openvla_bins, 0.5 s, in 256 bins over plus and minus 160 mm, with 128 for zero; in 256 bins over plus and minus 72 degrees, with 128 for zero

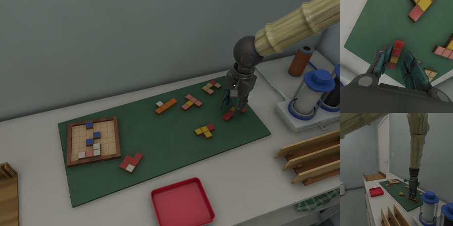R 217 -24 905, -2 64 77, -74 -53 42, 36. Camera 735, 1 -64 -77

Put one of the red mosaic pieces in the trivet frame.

128 132 133 128 127 127 81
